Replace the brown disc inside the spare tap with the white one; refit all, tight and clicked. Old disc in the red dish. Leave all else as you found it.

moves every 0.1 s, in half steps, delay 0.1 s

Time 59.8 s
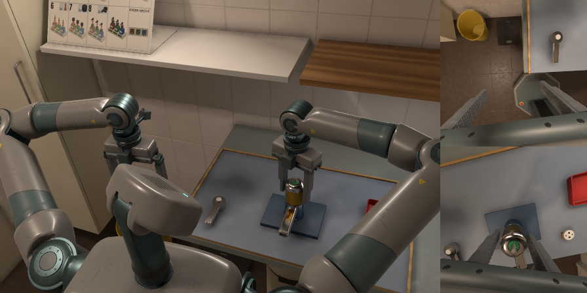C538 R535712459500600500565499424067e599643404 L428697458500600500596500471128e346646467

R498498498502644500500e492472494
R498498498502644500500
R498498498502644500500e490468494
R500498498500644500500
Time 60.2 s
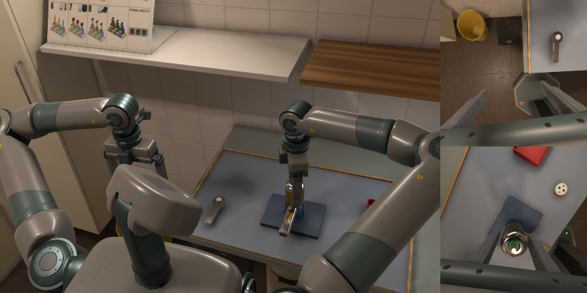C538 R535712459501600500488500401067e598638403 L428697458500600500596500471128e346646467

R500498498500644502500e488468494
R500498498500644502500
R500498498502644500500
R500498498500644500500e484466496
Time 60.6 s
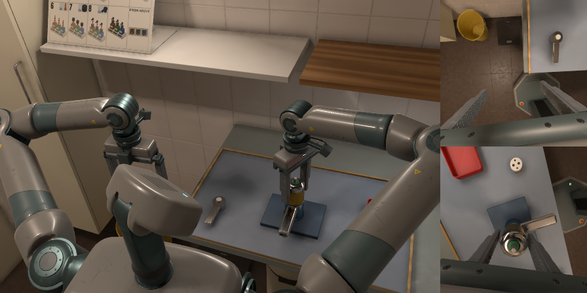C538 R535712459500600500418500443067e596632401 L428697458500600500596500471128e346646467

R500498498500644500500
R500498498500644500500
R500498498500644500500e480462496
R500498498500642500500
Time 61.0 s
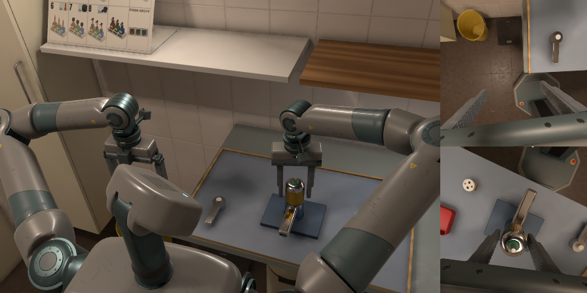C538 R535712459500600500405500532067e593625400 L428697458500600500596500471128e346646467

R500496498502642500500
R500498496500644500500e472458496
R500498498500644500500
R500498498500620500500
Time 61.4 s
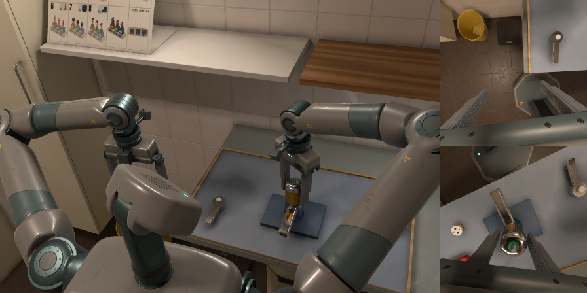C538 R535712459500600500451500587067e590620399 L428697458500600500596500471128e346646467

R500498498500574500500
R500498498
hold
hold
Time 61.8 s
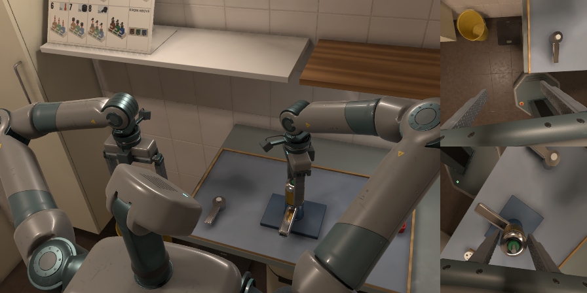C538 R535712459500600500492500600067e587615398 L428697458500600500596500471128e346646467

hold
R500498498500500498460
R500498498500500498460
R500498498500500500460
R500498498502500500490
